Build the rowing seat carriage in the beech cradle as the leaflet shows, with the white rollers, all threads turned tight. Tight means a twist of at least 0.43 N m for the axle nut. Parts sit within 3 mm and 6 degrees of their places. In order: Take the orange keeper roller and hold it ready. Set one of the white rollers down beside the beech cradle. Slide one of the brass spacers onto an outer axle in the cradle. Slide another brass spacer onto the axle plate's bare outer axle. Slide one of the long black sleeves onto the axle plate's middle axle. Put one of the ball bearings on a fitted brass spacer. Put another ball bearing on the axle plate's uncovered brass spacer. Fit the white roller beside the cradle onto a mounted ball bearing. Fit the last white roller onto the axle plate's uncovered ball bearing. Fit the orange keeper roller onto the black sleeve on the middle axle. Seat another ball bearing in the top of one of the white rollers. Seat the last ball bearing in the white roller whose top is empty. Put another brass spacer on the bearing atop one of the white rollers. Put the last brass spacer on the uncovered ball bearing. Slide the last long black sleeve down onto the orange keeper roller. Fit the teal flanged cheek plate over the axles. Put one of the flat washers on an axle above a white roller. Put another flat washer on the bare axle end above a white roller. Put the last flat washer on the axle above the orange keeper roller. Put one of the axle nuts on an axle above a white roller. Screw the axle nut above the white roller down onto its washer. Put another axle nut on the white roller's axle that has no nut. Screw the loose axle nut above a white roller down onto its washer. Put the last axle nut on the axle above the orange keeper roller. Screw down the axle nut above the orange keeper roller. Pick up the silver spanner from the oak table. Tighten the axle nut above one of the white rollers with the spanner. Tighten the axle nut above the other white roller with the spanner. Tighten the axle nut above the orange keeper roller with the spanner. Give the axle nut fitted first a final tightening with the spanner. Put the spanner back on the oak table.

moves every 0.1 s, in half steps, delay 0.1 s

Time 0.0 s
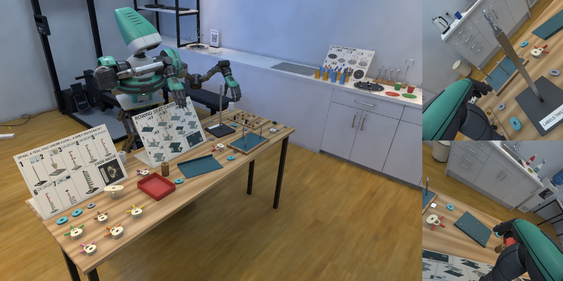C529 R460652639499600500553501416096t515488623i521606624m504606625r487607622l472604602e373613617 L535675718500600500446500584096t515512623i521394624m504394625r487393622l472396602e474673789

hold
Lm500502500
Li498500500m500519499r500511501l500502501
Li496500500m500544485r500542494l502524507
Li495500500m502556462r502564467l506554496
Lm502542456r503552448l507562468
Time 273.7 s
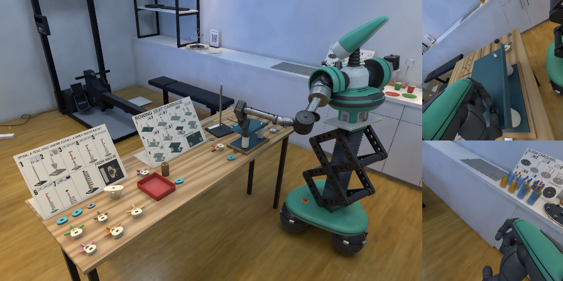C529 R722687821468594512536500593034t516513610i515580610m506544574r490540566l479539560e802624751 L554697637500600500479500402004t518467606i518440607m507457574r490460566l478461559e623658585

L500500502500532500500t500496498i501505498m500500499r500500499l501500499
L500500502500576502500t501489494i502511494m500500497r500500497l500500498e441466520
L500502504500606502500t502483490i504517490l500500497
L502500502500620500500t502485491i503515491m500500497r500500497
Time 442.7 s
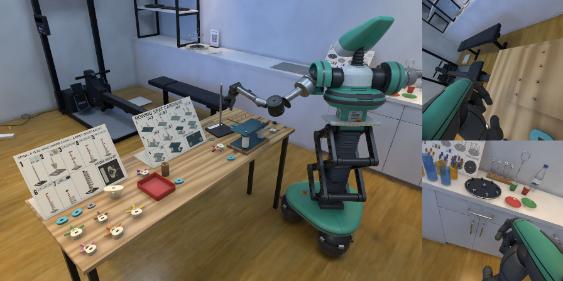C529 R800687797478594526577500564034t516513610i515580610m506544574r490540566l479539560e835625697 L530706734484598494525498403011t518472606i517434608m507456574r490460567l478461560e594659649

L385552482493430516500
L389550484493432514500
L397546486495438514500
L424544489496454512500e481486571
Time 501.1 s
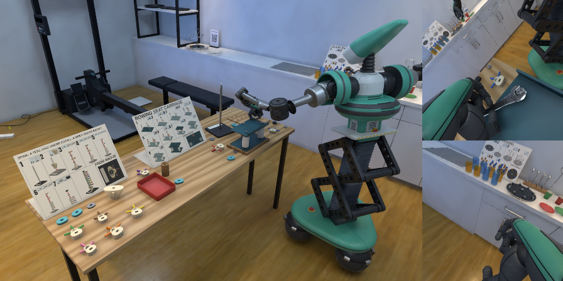C529 R758687786471594518553500585034t516513610i515580610m506544574r490540566l479539560e822625701 L574699682500600500413500451000t518462605i518438608m506457569r490460561l479460555e590645601

Lm500500497l500500498
Lm500500497r500499497l500499498
L496496498m500500497l500499498
L496492500m500499498
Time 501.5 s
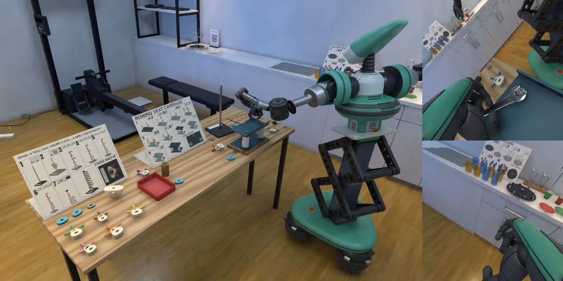C529 R758688786471594518553500585034t516513610i515580610m506544574r490540566l479539560e822625701 L574699682500600500413500451000t518462605i518438608m507457565r490459558l479460552e590645601

L492492504m500499498r500499499l500499499
L490496508i501506497m500499499l500499499
L488498512m500499499r500499499
L488498512r499499499
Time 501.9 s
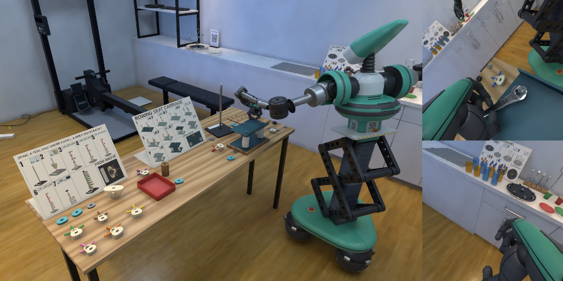C529 R758687785471594518553500585034t516513610i515580610m506544574r490540566l479539560e822625701 L572698683500600500413500451001t518463605i518439608m506455563r490459557l478459551e589642603

Lt500496498r499498499
Lt500497499i501505498
Li500503499
hold
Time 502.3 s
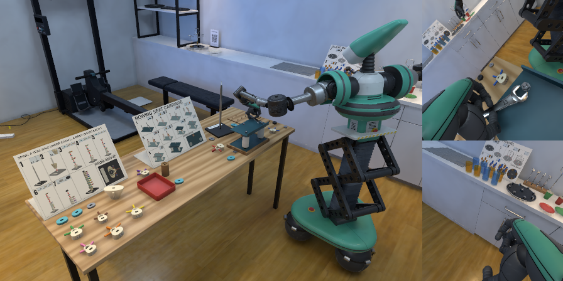C529 R757687786471594518553500585034t516513610i515580610m506544574r490540566l479539560e822625701 L571698684500600500413500451001t518464606i518441607m506455563r490457556l478458551e588641604

L500496500
L498478500
L496460502500498502500
L496450500500496502500
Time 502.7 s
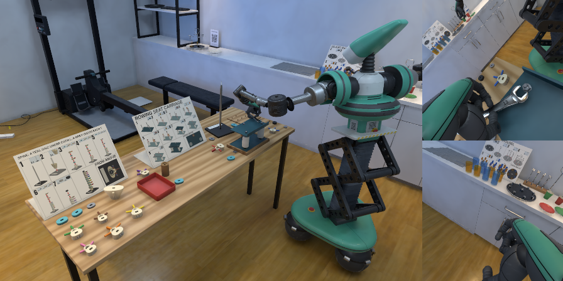C529 R757687786471594518553500585034t516513610i515580610m506544574r490540566l479539560e822625701 L571694685500600500413500451001t518464606i518441607m506455563r490457556l478458551e588641604

L494452496500492502500t500495497
L492466490498482502500i501503499
L487484482496472504500t501494496
L483496475494462504500i501504499
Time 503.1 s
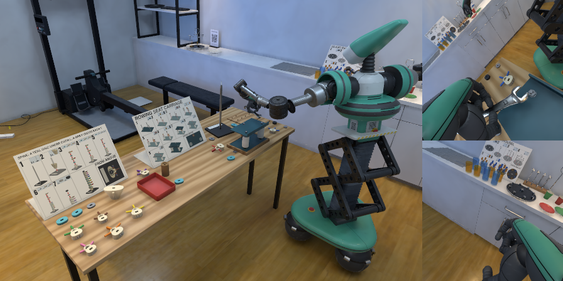C529 R758687786471594518553500585034t516513610i515580610m506544574r490540566l479539560e822625701 L569687683498600499420498441001t518463606i519440607m506455563r490457556l478458551e590645601

L481496471494456506500
L481496469494454506500
L481494469494454508500
L481496471494454506500
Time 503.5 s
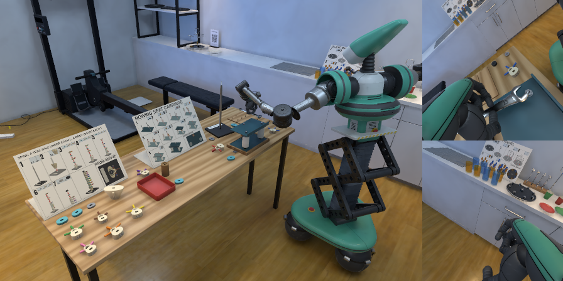C529 R758687786471594518553500585034t516513610i515580610m506544574r490540566l479539560e822625701 L565687676495600494443492418001t518463606i519440607m506455563r490457556l478458551e596654594

L481496471494454506500e523514469
L481498471492454506500e521512473
L481498471492452506500e521512475
L481498471492452504500
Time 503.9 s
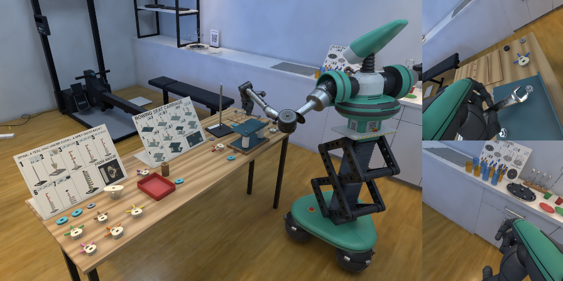C529 R758687786471594518553500585034t516513610i515580610m506544574r490540566l479539560e822625701 L561686670494599488474487405001t518463606i519440607m506455563r490457556l478458551e601657589

L481498471492454504500
L481498471490454502500
L481500471490454502500
L481500471490454502500
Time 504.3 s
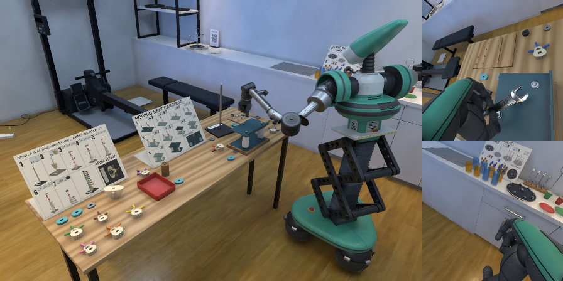C529 R758687786471594518553500585034t516513610i515580610m506544574r490540566l479539560e822625701 L557686663498598480507480402001t518463606i519440608m506455563r490457556l478458551e604659585

L481500471490454502500
L481500471490454500500
L479502471490454498500
L479502471490454498500
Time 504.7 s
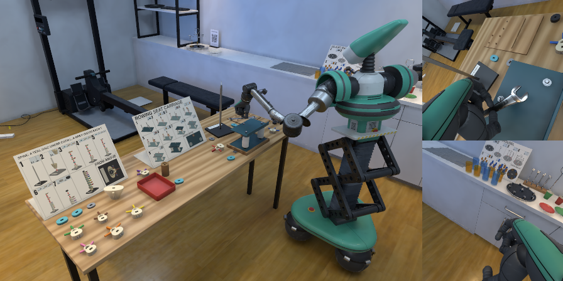C529 R758687786471594518553500585034t516513610i515580610m506544574r490540566l479539560e822625701 L553686657506597474538474411001t518463606i519440608m506455563r490457556l478458551e605659584

L479502469490454498500
L481500469492454498500
L481502469492454496500e496490498
L481502471492454496500
